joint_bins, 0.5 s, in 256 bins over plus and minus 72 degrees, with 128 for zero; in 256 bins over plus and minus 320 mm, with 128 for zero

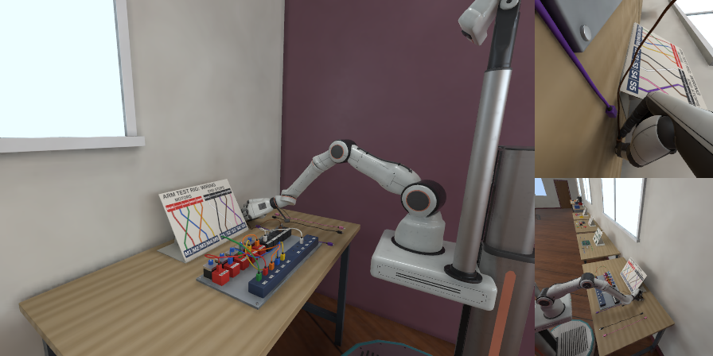R joints 15 60 77 -57 -44 -5, 908 -90 15, 76 -23 -61, 36 93 10, 1, tips 17 50 177, 22 83 179, 9 62 105, -14 57 94, -31 55 85. Torso joints 520. Base. Camera 69 1027 533, 52 -83 -19, -85 -53 2

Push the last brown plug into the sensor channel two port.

128 128 128 128 128 128 0 129 134 126 129 122 126 128 128 125 128 128 125 128 129 126 128 128 128 128
